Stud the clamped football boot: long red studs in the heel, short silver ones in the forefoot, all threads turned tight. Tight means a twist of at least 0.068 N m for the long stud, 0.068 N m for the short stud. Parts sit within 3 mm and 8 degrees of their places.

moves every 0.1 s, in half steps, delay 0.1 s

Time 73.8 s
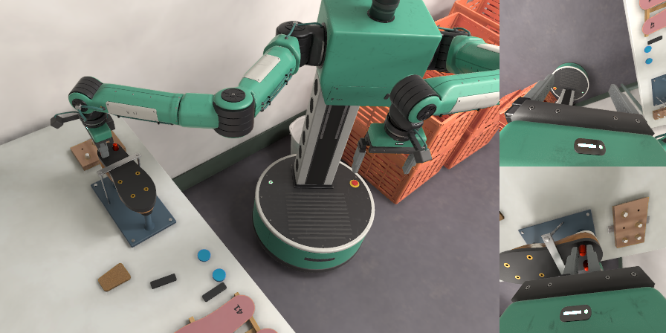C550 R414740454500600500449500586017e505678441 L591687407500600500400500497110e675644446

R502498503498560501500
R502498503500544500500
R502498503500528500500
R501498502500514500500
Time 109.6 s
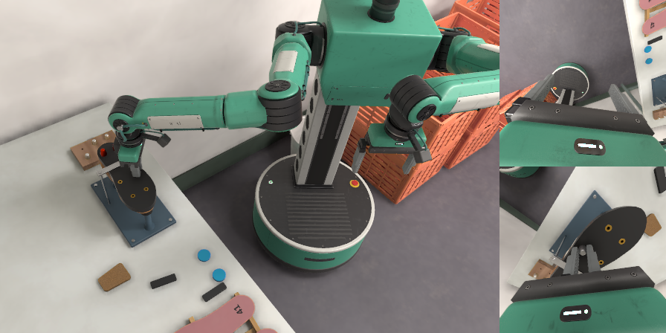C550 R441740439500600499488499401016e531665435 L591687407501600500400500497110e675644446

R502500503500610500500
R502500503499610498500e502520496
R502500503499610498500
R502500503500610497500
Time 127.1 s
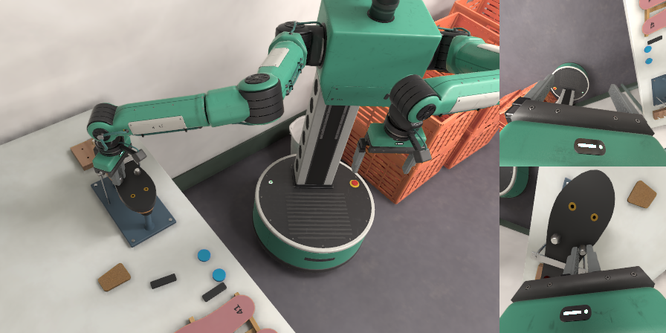C550 R430739430499600500461499408016e521663438 L591687407501600500400501497110e676644446

R505500503499610498500
R505500503500612500500
R505500503502612499500
R504500502500612497500
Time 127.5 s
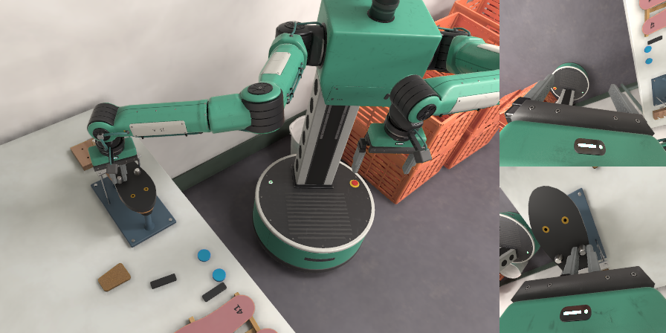C550 R430739431499600500405499468016e522669437 L591687407500600500400500497110e676644446

R504500502499612498500
R504500502500610500500e500514497
R504500502502604499500
R504500502499592498500
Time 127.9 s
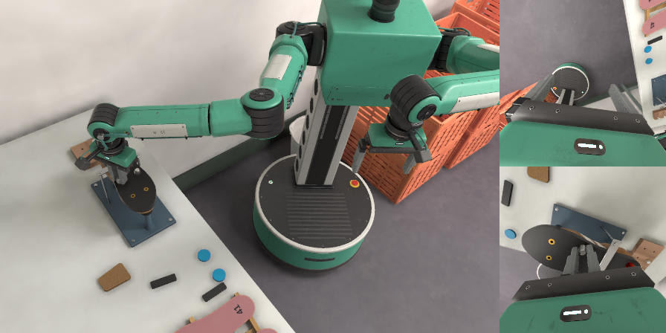C550 R430739431499600500412499547016e522672436 L591687407500600500400500497110e675644446

R504500502500560500500
R504500502500522500510
R502500503500482500508
R502500503500446500500
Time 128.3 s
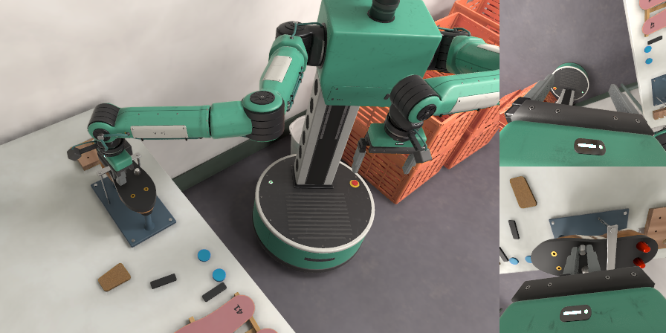C550 R431739431499600500433500574025e523674435 L591687407500600500400500497110e675644446

R503498500500416500500
R503496500500398500500
R501494502500392500500
R502496503500390500500
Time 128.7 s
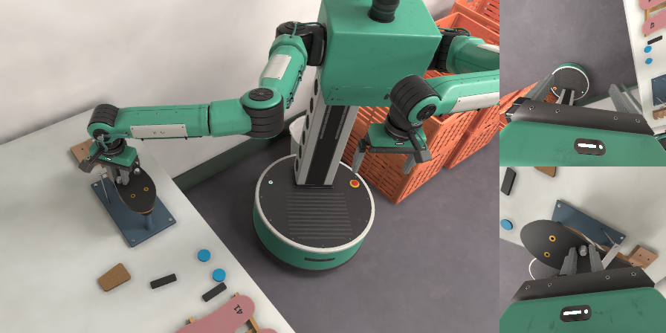C550 R430740431500600500402500517024e522672436 L591687407500600500400500497110e675644446

R502498503500390500500
R501496502501390502500e497482505
R501496502501388502500
R501496502500390500500
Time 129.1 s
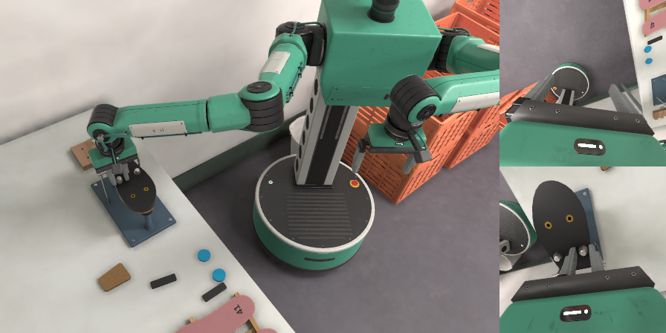C550 R430740430500600500422500438024e521668437 L591687407501600500400500497110e675644446

R502496503498390501500
R502498503498390501500
R501496502500390500500
R501496502500390500500
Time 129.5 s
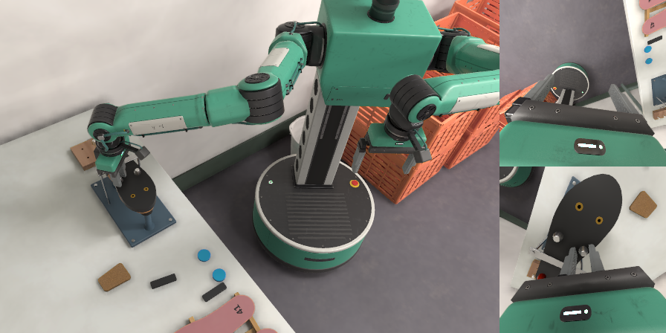C550 R430739431500600500493500400024e521663438 L591687407500600500400500497110e675644446

R501496502500390500500e489474511
R502496503500390500500
R504496502498390501500
R502496503498390501500
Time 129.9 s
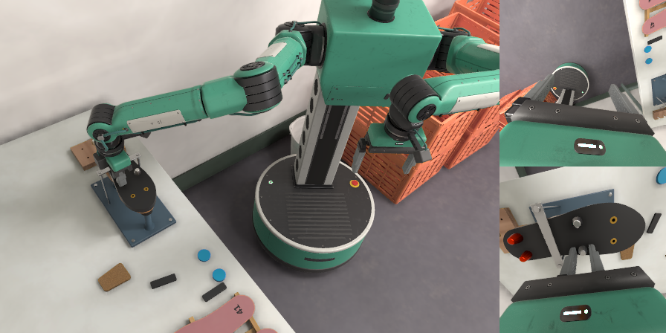C550 R430739431500600500570500428024e518657441 L591687407501600500400500497110e675644446

R501496502500390500500
R501496502500390500500
R501498502500390500500
R501496502500390500500
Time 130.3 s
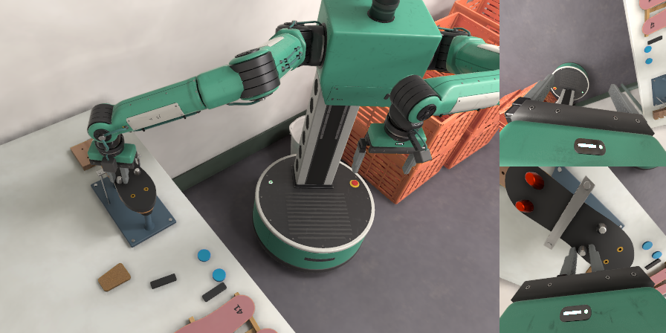C550 R430739430500600500600500504024e516651444 L591687407501600500400500497110e675644446

R501496502498390501500e477468526
R502496503498392501500
R504496502500396500500
R503496500500408500500
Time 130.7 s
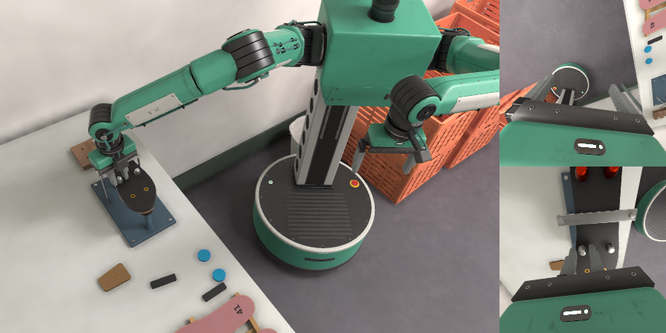C550 R430739431500600500565500576024e512643450 L591687407500600500400500497110e675644446

R501496502500444500500
hold
R502498503
hold
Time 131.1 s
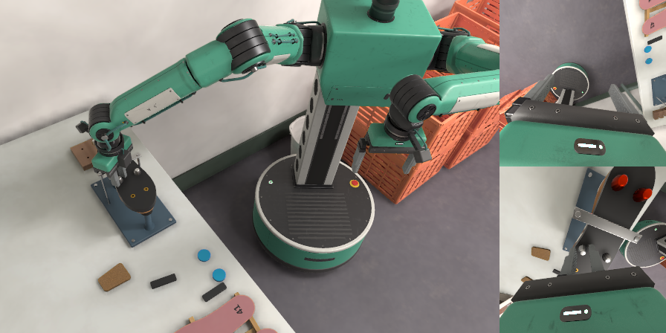C550 R430739430500600500535500594024e509639453 L591687407500600500400500497110e675644446

R502498503500504500486
R502498503500526500500
R502496503500552500500
R502496503500580500500
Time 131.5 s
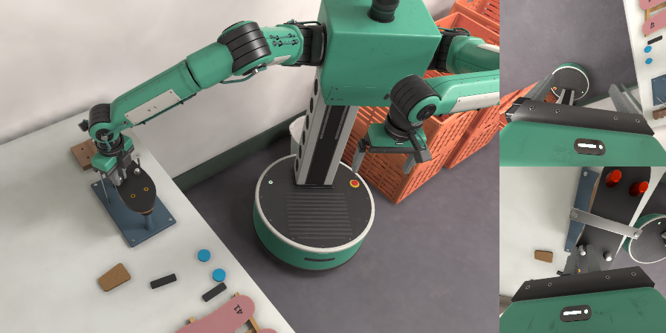C550 R430739430500600500548500588016e510640453 L591687407501600500400501497110e675644446

R502498503500600500500
R502498503500608500493
R502498503500610500500
R502498503502610499500
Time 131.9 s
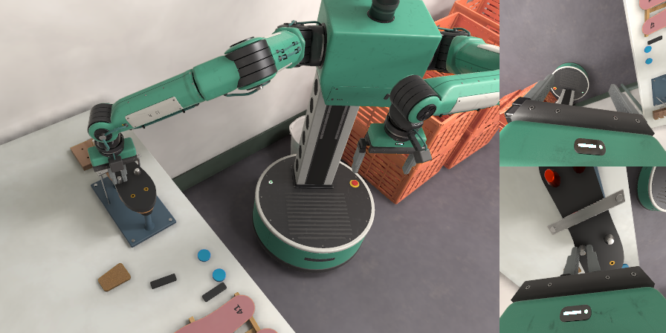C550 R430739430500600499595500532016e514646448 L591687407501600500400500497110e675644446

R502498503502610499500
R502498503501610502500
R502498503501610502500
R504498505500608500500
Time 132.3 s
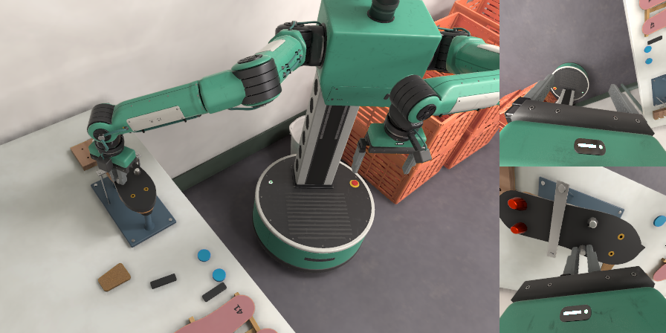C550 R430739430499600500587500450016e517654443 L591687407501600500400501497110e675644446

R504498505500608500500
R504498505502610499500
R504498505500610497500
R505498503499610498500
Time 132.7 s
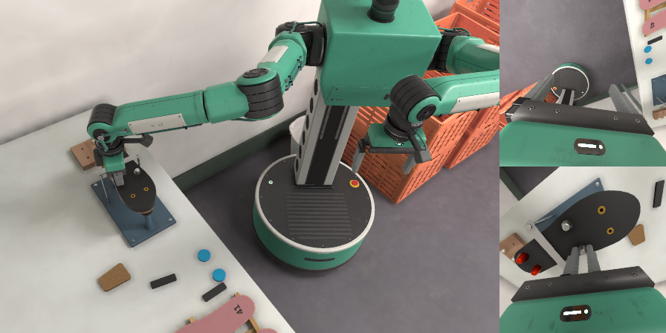C550 R430739430500600500522500402016e520660439 L591687407501600500400501497110e675644446

R505498503500610500500e504524492
R505498503502610499500
R505498503500610500500
R505498503500610500500
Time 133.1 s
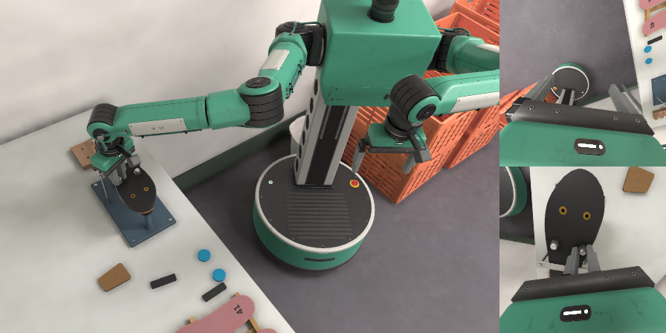C550 R430739430499600500442500419016e521665438 L591687407501600500400501497110e676644446

R505498503499610498500
R504498502499610498500
R504498502500610497500
R504498502500610497500
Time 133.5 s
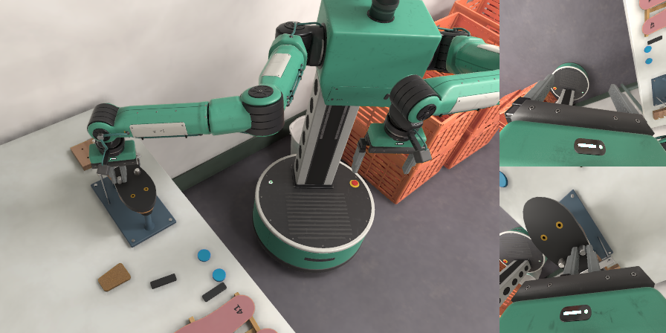C550 R430739430499600500401499489016e522670436 L591687407500600500400500497110e676644446

R504498502500608500500
R504498502500602500500
R504498502499592498500
R504498502499560498500
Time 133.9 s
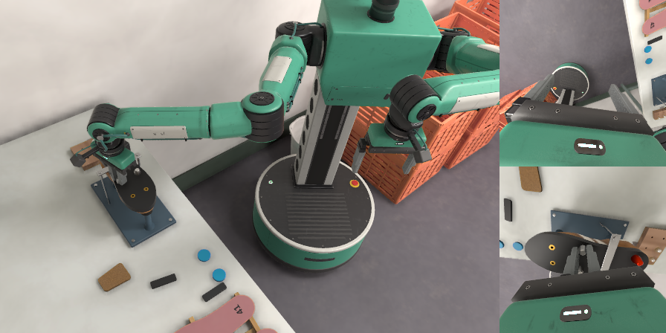C550 R430739430500600500422500563016e523674435 L591687407501600500400501497110e675644446

R504498502500522500510
R502498503500480500508e494494502
R502498503500444500500
R502496503500416500500
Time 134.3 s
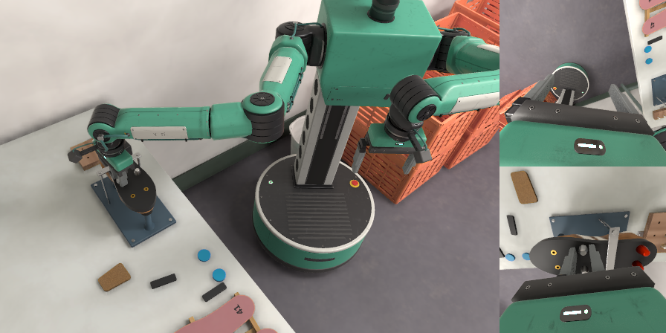C550 R431739430500600500425500567024e523674435 L591687407500600500400500497110e675644446

R502498503500398500500
R501498502500392500500
R501496502500390500500
R501496502500390500500
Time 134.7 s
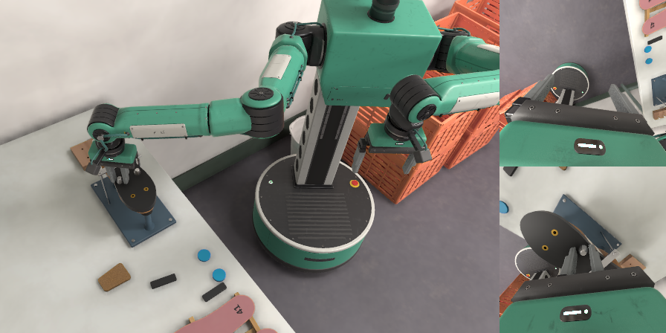C550 R431740430500600500400500496024e522672436 L591687407501600500400500497110e675644446

R502496503500390500500
R502496503498390501500e495478507
R501498502498390501500
R501496502501390502500
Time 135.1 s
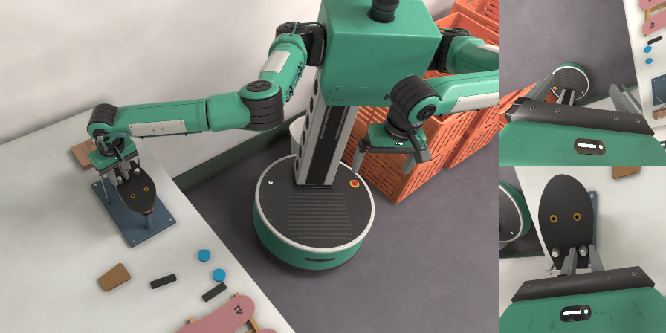C550 R431739430500600499436500423024e521667437 L591687407501600500400500497110e675644446

R502496503501390502500
R502496503500390500500
R502496503500390500500
R501498502498390501500e489472511
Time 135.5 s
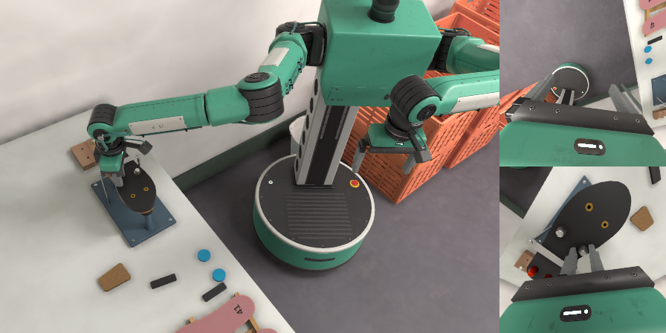C550 R430739431500600500514500401024e520663439 L591687407500600500400500497110e675644446

R501496502498390501500
R501496502500388500500
R502498503500390500500
R501496502500390500500
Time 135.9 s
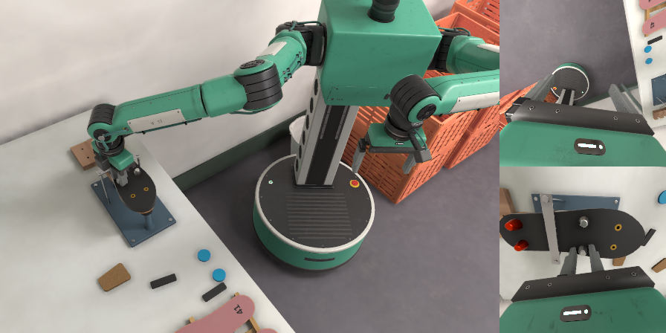C550 R430739430500600500583500445024e518656441 L591687407500600500400500497110e675644446

R501496502500390500500
R502496503500390500500
R504496502500390500500
R503496500500390500500
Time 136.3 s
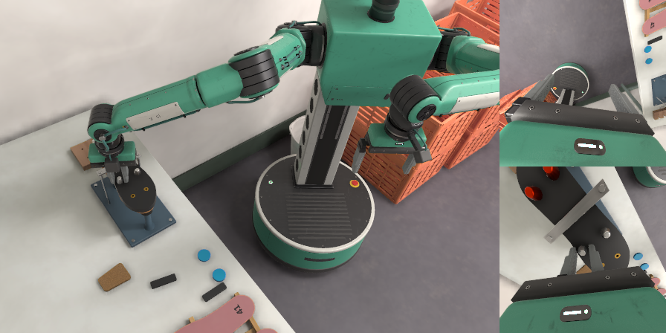C550 R430739431500600500597500525024e515650445 L591687407500600500400500497110e675644446

R501498502500392500500
R502498503497396500500
R502496503499408498500
R502496503500444500500
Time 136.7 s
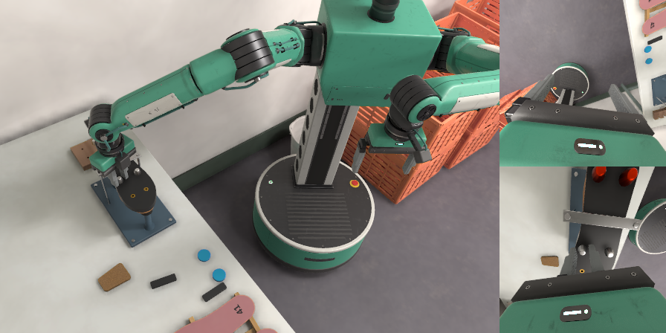C550 R430739430500600500550500587024e512643450 L591687407500600500400500497110e675644446

hold
R503496500500498500500
R501496502
R502498503500504500486
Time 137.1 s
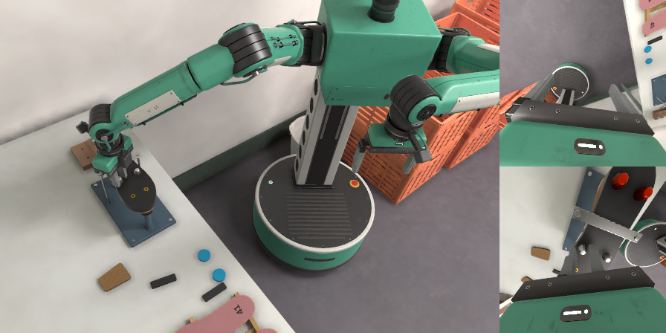C550 R430739430500600500535500594024e510641452 L591687407500600500400500497110e675644446

R502498503500526500500
R502498503500552500500
R502498503500580500500
R502498503500600500500
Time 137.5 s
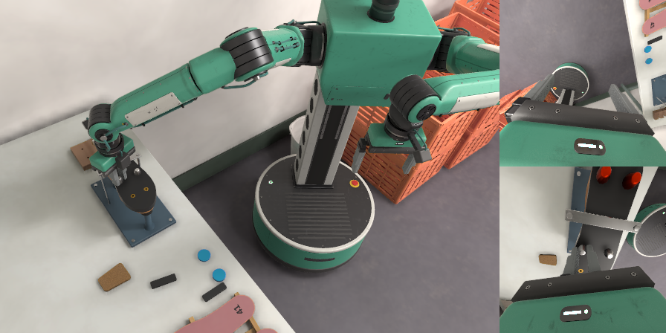C550 R430739430500600500559500581016e511642451 L591687407501600500400501497110e675644446

R502498503500608500500
R502498503501610502500
R502498503501610502500
R504498505500610500500
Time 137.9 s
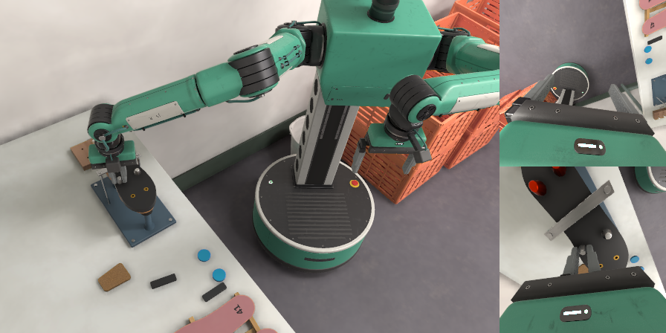C550 R430739430500600500599500512016e515649445 L591687407501600500400501497110e675644446

R504498505500610500500
R504498505502610499500
R504498505502610499500
R505498503502610499500e506530488
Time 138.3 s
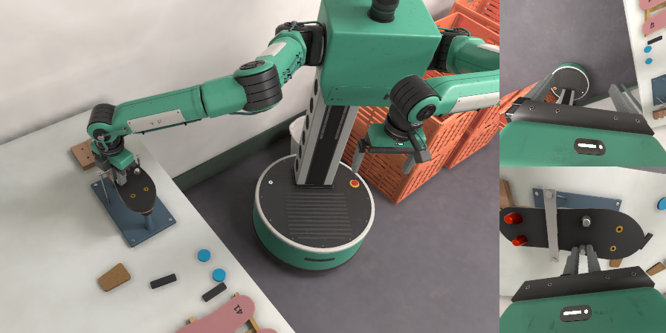C550 R430739430500600500575500434016e518656441 L591687407501600500400501497110e676644446

R505498503500610500500
R505498503500610500500
R505498503502610499500
R505498503500610497500
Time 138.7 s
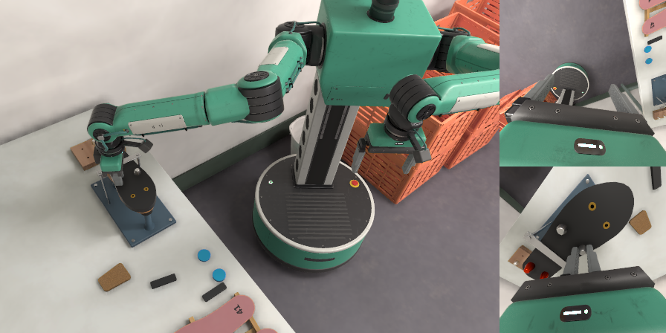C550 R430739430499600500501500400016e520662439 L591687407501600500400501497110e676644446

R505498503499610498500
R505498503500610500500
R505498503500610500500
R507498502500610497500
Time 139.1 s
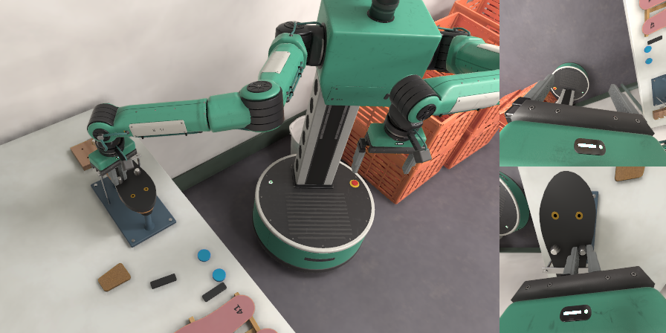C550 R430739431499600500426499432016e522667437 L591687407501600500400501497110e676644446

R506498501500610497500
R504498502499610498500
R504498502500610500500
R504498502500608500500e500516497
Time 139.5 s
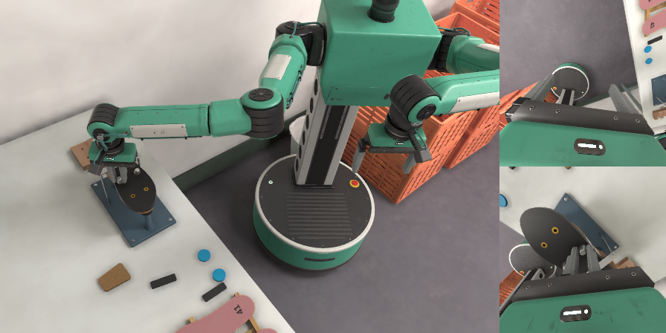C550 R430739431499600500400500509016e522672436 L591687407501600500400500497110e676644446

R504498502499604498500
R504498502499592498500
R504498502499558498500
R504498502500520500510
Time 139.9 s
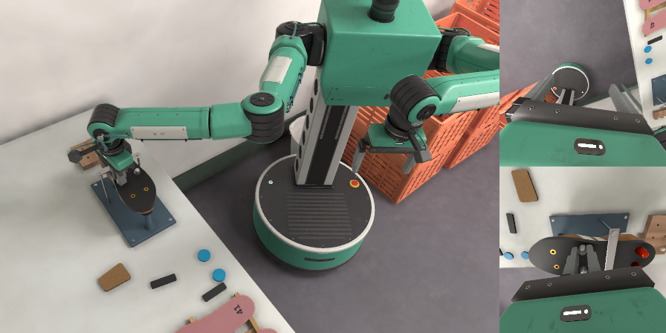C550 R430739431500600500431500573016e523675435 L591687407501600500400501497110e676644446

R504498502500480500508
R502498503500444500500
R500498503500416500500
R500498503500398500500
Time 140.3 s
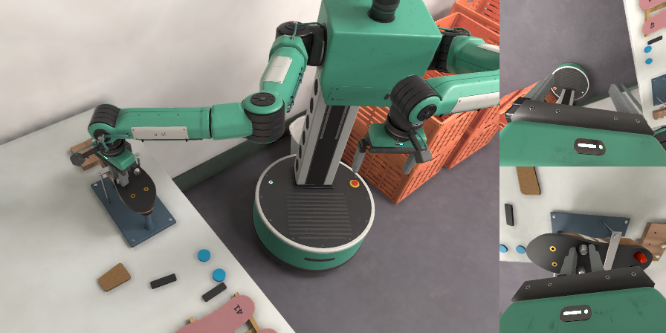C550 R431740430500600500416500554024e523675435 L591687407500600500400500497110e676644446

R501496502500392500500e494482505
R503496500500392500500
R502496503500390500500
R502496503500390500500
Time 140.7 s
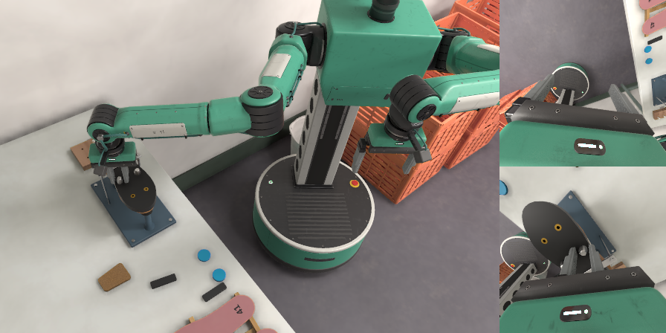C550 R431740430500600500403500476024e522671436 L591687407500600500400500497110e675644446

R501496502500388500500
R501496502498388501500
R502496503498390501500
R502496503501390502500e493476508
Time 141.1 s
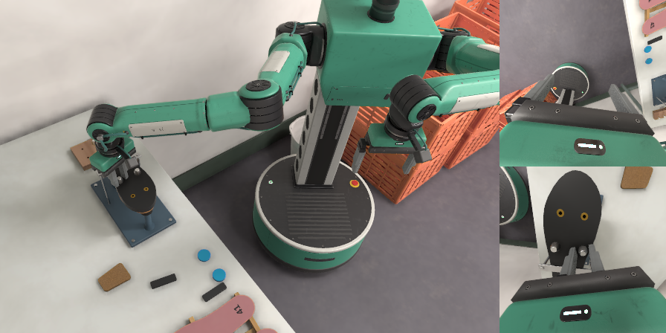C550 R430739430500600500454500411024e521667437 L591687407501600500400500497110e675644446

R501498502501390502500
R501496502498390501500
R502496503498390501500
R502496503500390500500
